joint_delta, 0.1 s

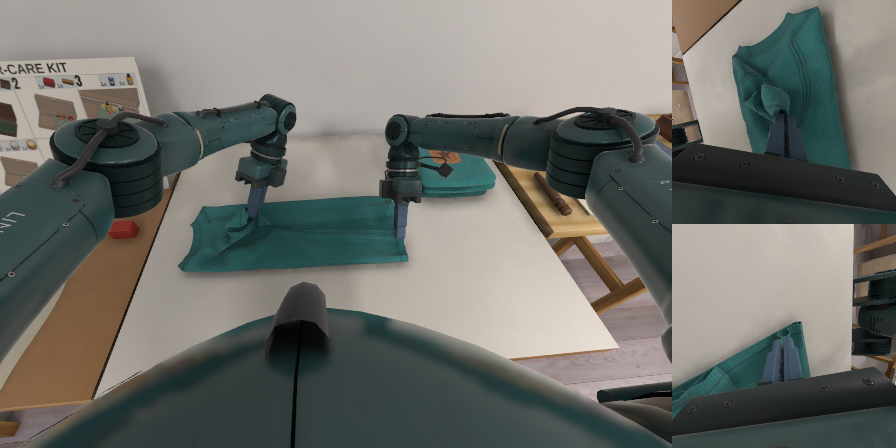R joints 80 23 -107 57 117 -97 -55, 450 -180 816, -60 5 -79, -79 3 61, 3. L joints 82 -1 -112 34 98 -102 -86, 526 134 837, -37 36 -86, 76 -42 -50, 3. Torso joints 379. Base. Head -6 52. Camera 105 -7 1300, 62 -6 -78, -10 -100 0

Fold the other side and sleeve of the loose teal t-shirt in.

R490482499463503483486502 L477481509434503503443499
